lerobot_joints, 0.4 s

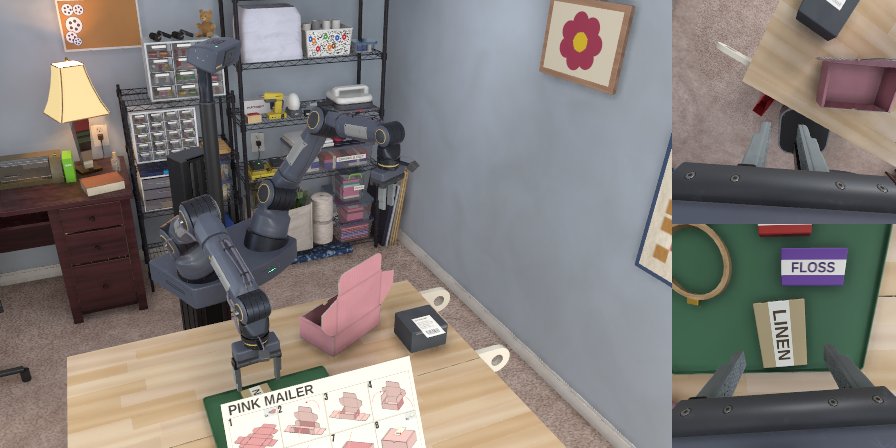R joints 7 51 -16 58 -7 67 8, 604 -370 84, 0 0 -100, -37 -93 0, 91. L joints -9 29 2 57 -21 98 8, 532 232 347, 0 0 -100, 0 -100 0, 30. Torso joints 591. Base. Camera 1515 -1092 1120, -59 66 -46, 74 67 1
{"right_j1.pos": 6.6, "right_j2.pos": 51.0, "right_j3.pos": -15.8, "right_j4.pos": 57.7, "right_j5.pos": -7.5, "right_j6.pos": 66.6, "right_j7.pos": 7.9, "right_grip.pos": 83, "left_j1.pos": -9.2, "left_j2.pos": 28.9, "left_j3.pos": 1.8, "left_j4.pos": 56.6, "left_j5.pos": -20.9, "left_j6.pos": 97.6, "left_j7.pos": 8.3, "left_grip.pos": 27, "t1.pos": 591.0, "forward.pos": 0.0, "left.pos": 0.0, "turn_left.pos": 0.0}

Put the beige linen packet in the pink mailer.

{"right_j1.pos": 6.8, "right_j2.pos": 51.1, "right_j3.pos": -15.7, "right_j4.pos": 57.5, "right_j5.pos": -7.4, "right_j6.pos": 66.6, "right_j7.pos": 7.9, "right_grip.pos": 83, "left_j1.pos": -9.3, "left_j2.pos": 29.1, "left_j3.pos": 1.8, "left_j4.pos": 56.4, "left_j5.pos": -20.9, "left_j6.pos": 97.7, "left_j7.pos": 8.3, "left_grip.pos": 27, "t1.pos": 590.9, "forward.pos": 1.0, "left.pos": -0.7, "turn_left.pos": 0.4}
